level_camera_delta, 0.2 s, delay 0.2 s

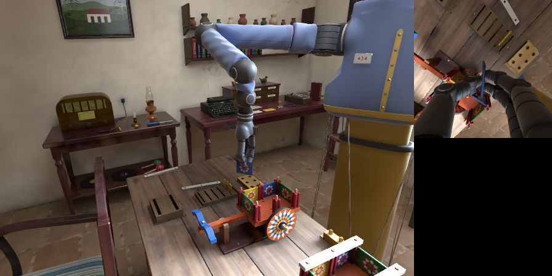R 137 441 912, 0 100 2, 48 -1 88, 0, tips 0 -12 176, 15 11 178, -15 11 178. Base. Camera 676, -1 34 94, 100 4 0

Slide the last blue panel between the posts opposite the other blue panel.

R545486450501465499499t500511495i500492496m500492497 B500500500
